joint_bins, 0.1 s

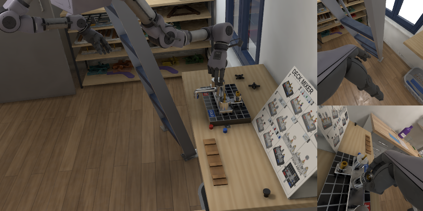R joints 28 -5 52 -22 -112 149, 448 -304 143, 0 0 -100, -85 -53 0, 28, tips 15 24 125, 22 67 125, 5 66 125, -12 42 56, -28 39 52. L joints -61 5 139 3 -49 58, 158 251 219, 9 -53 -84, -70 -63 33, 96, tips 15 12 123, 26 -105 124, 5 -106 125, -16 -106 122, -40 -102 103. Torso joints 734. Base. Camera -455 -1182 867, 44 70 -56, 80 -59 -10

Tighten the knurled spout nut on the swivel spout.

125 127 131 122 130 121 76 128 128 128 128 128 128 128 128 128 128 128 128 128 128 128 128 128 128 128 128 128 255 128 128 128 128 128 128 128 128 128 128 128 128 128 128 128 128 128 128 128
